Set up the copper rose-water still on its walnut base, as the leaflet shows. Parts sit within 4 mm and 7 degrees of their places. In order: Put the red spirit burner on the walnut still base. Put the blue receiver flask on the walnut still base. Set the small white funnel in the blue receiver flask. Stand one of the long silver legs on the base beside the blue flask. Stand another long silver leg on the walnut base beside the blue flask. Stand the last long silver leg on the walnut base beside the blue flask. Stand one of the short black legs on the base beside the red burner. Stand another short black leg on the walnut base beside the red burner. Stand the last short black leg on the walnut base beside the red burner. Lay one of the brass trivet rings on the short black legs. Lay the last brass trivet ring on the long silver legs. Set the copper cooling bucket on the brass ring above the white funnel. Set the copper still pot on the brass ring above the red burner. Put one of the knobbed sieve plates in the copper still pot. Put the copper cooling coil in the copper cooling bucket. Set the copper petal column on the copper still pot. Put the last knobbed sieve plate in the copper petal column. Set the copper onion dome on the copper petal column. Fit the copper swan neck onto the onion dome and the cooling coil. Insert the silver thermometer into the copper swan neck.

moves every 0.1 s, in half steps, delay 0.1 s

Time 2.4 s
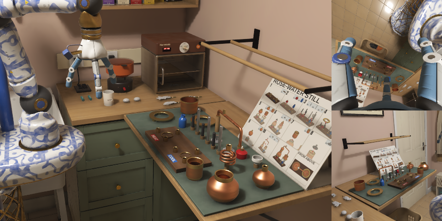C523 R448592517500600500465500594142t500418647i571541647m429541647e370540539

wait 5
B501499500
B506496500
B514491500
B524484500
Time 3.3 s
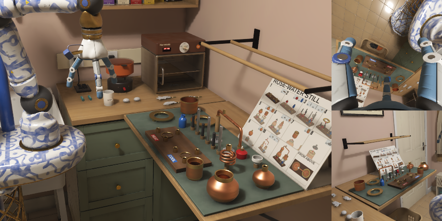C523 R449591517500600499465500594142t500418647i571541647m429541647e371540539

B533479500
B539474499
B543472499
B545470500
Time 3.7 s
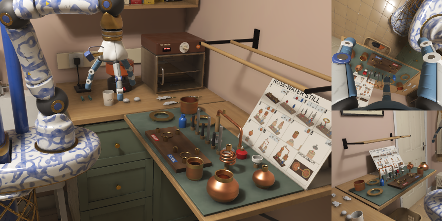C523 R466591513500600499465500594142t500418647i571541647m429541647e386540536

B545471500
B543472500
B538475500
B530480500
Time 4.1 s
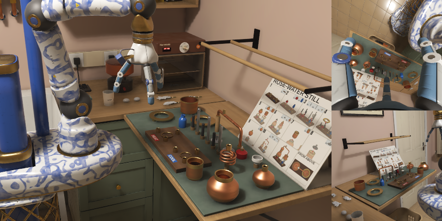C523 R488592508500600500465500594142t500418647i571541647m429541647e408540531

B522485499
B513492499
hold
hold
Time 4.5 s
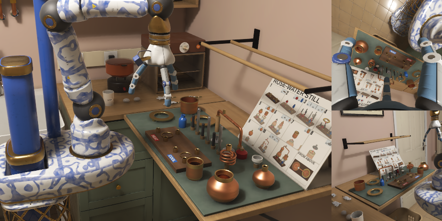C523 R498592506499600500465500594142t500418647i571541647m429541647e420540528

hold
hold
hold
hold
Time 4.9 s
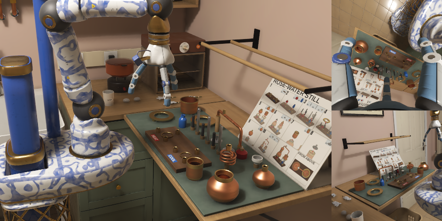C523 R498592506500600500465500594142t500418647i571541647m429541647e420540528

R510502498500500496500t500502500i498499500m502499500
R525508497503502492500t500508500i493496500m507496500
R547520499504502490500t500512500i490494500m510494500
R570534502504504490500t500511500i491495500m509495500
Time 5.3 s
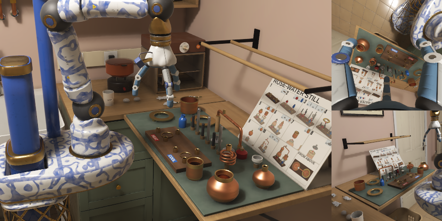C523 R501593505503600501466500594136t500424647i566538647m434538647e421540528

R584546512506504489500t500508500i491495500m509495500
R589552518506504487500t500506500i491495500m509495500
R588556527504504488500t500505500i491495500m509495500
R588558532503504490500t500505500i491495500m509495500
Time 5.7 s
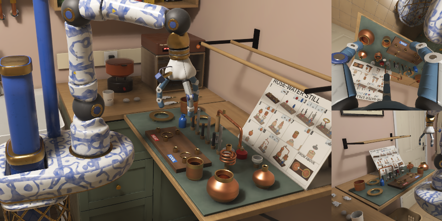C523 R519603508511599505468498595111t500435647i554531647m446531647e435537535

R591556533503502490500t500507500i491495500m509495500
R592554530503502490500t500508500i491494500m509494500
R590554526503502492500t500508500i491494500m509494500
R592554526501504493500t500508500i490494500m510494500
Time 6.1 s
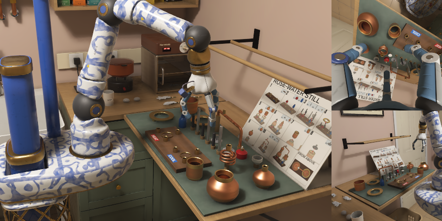C523 R537615515516598507470498595089t500443647i544525647m456525647e458539555

R594554531501504493500t500508500i490495500m509495500
R591554535t500508500i495498500m505498500
R587554539503502497500t500510500i496498500m504498500e574544522
R582558545t500502499i495497499m505497499e566548525
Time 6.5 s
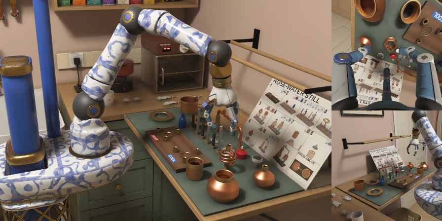C523 R557626522519598508472498596068t500453647i534520647m465520647e477547561

R572562555501502497500t500511498i483490495m517490495
R562564564500502500500t500505500i500500499m500500499
R552566570500504500500t500509499i494497498m506497498
R542568574501504502500t500500501i508505502m492505502
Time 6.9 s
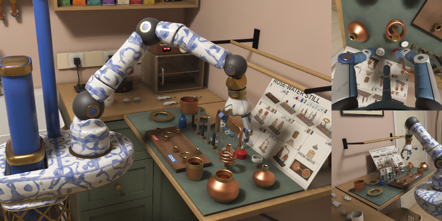C523 R571639534518598508473497596049t500463646i526515645m473515645e489557567

R529558568499502503500
R520548556499500503500e520534533
R513534542500500504500e515526526
R508522525
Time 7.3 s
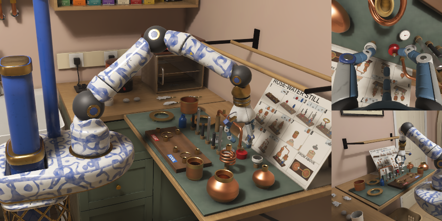C523 R577651547516598507475497597058t500463647i532519646m468519646e495565574

R503510512i501500500
R500502504500500500500
hold
hold
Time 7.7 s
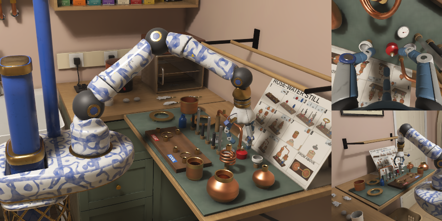C523 R578653549515599506475498597059t500463647i533519646m467519647e496567576

R494500496
R491500495499502503500
R496510500497502508500
R503524507496500510500
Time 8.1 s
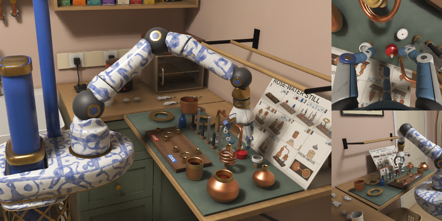C523 R577653549514599506476498597059t500463647i533519646m467519647e496567576

R507536517496500510500
R510538526496500510500
R511528528497502510500
R509518522497502508500
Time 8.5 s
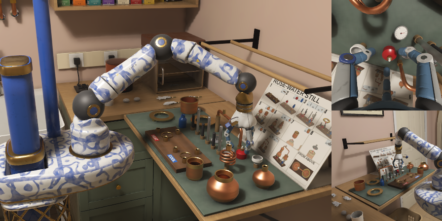C523 R578660553506600502476499597059t500463647i533519646m467519647e500573577

R503522514
R500532506
R500532500
R501524497e506514504
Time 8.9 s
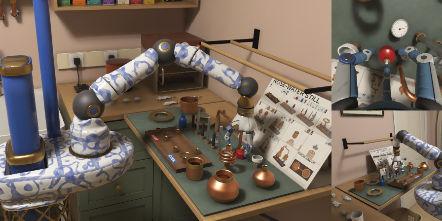C523 R579666555503600501477500597059t500463647i533519646m467519647e503578579

R500512500
hold
R500500500
hold
Rt500503500i498499500m502499500
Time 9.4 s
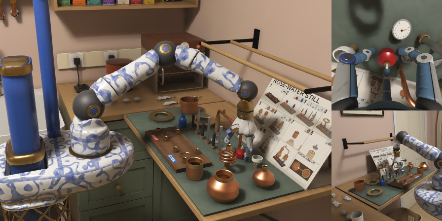C523 R579668555503600501477500597059t500463647i533519646m467519647e503580580

Rt500506500i496498500m504497500
hold
Rt500506500i496498500m504498500
Rt500506500i496498500m504498500
